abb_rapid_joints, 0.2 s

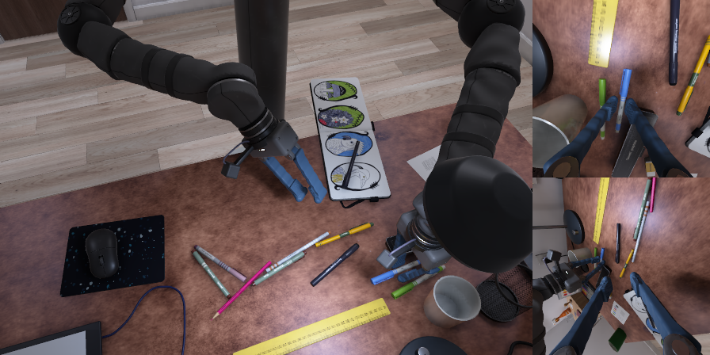R joints 68 10 -83 85 83 -61 115, 557 180 135, 21 59 -78, -35 -70 -62, 36. L joints 75 40 -99 56 114 -81 -19, 636 388 14, 0 0 -100, -86 -50 0, 15. Camera 979 165 772, -57 -9 -82, -15 99 -1
T_ROB_R: MoveAbsJ [68.2,10.5,-82.6,85.2,83.0,-61.4,115.4], vmax, fine, tool0;
T_ROB_R: g_MoveTo 36.0;
T_ROB_L: MoveAbsJ [75.2,39.5,-98.8,56.1,113.8,-81.1,-19.4], vmax, fine, tool0;
T_ROB_L: g_MoveTo 15.2;

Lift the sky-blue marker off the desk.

T_ROB_R: MoveAbsJ [68.2,10.4,-82.6,85.1,83.1,-61.4,115.3], vmax, fine, tool0;
T_ROB_L: MoveAbsJ [74.9,39.3,-98.8,55.6,113.7,-80.8,-19.7], vmax, fine, tool0;
T_ROB_L: g_MoveTo 7.2;
